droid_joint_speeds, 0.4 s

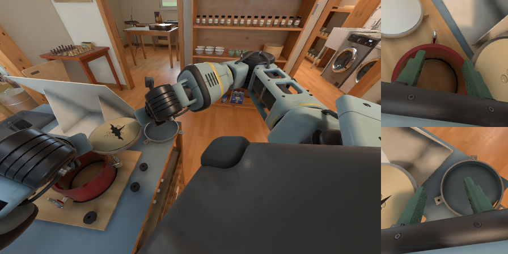R joints 129 60 -98 132 -137 86 90, 540 -285 142, 71 -20 -67, -26 -97 1, 60. L joints 106 9 -72 100 -150 92 66, 598 -46 141, 73 -13 -68, -19 -98 -2, 59. Torso joints 330. Base. Head -54 44. Camera 187 -67 455, 42 -59 -69, -81 -58 0

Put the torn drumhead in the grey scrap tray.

[0.00, 0.01, 0.00, 0.01, 0.00, 0.00, 0.00, 0.43, 0.00, 0.00, 0.00, 0.00, 0.00, 0.00, 0.00, 0.44, 0.000, 0.002, -0.019, -0.122, 0.00, 0.00]
